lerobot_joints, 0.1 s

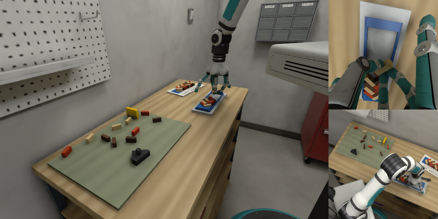R joints -20 44 109 0 27 -163, 522 167 882, 0 0 -100, -100 -5 0, 10, tips 0 -13 147, 97 -32 142, 8 11 146, -7 11 147, -93 -31 143. Torso joints 785. Base. Camera -266 585 1207, 88 -16 -45, -20 -98 -3
{"j1.pos": -19.7, "j2.pos": 44.0, "j3.pos": 109.3, "j4.pos": 0.0, "j5.pos": 26.6, "j6.pos": -162.9, "grip.pos": 7, "thumb_x.pos": 0.0, "thumb_y.pos": -13.2, "thumb_z.pos": 146.8, "index_x.pos": 96.7, "index_y.pos": -31.5, "index_z.pos": 142.0, "middle_x.pos": 8.3, "middle_y.pos": 10.8, "middle_z.pos": 146.1, "ring_x.pos": -7.3, "ring_y.pos": 10.6, "ring_z.pos": 146.7, "little_x.pos": -93.0, "little_y.pos": -30.6, "little_z.pos": 142.8, "t1.pos": 784.6, "forward.pos": 0.0, "left.pos": 0.0, "turn_left.pos": 0.0}

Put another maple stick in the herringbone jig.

{"j1.pos": -19.9, "j2.pos": 44.3, "j3.pos": 109.2, "j4.pos": 0.0, "j5.pos": 26.5, "j6.pos": -162.8, "grip.pos": 0, "thumb_x.pos": 0.0, "thumb_y.pos": -6.8, "thumb_z.pos": 143.1, "index_x.pos": 100.7, "index_y.pos": -32.8, "index_z.pos": 138.5, "middle_x.pos": 7.0, "middle_y.pos": 6.7, "middle_z.pos": 144.2, "ring_x.pos": -6.7, "ring_y.pos": 5.8, "ring_z.pos": 144.1, "little_x.pos": -93.1, "little_y.pos": -30.5, "little_z.pos": 142.7, "t1.pos": 784.5, "forward.pos": -0.1, "left.pos": 0.2, "turn_left.pos": 0.0}
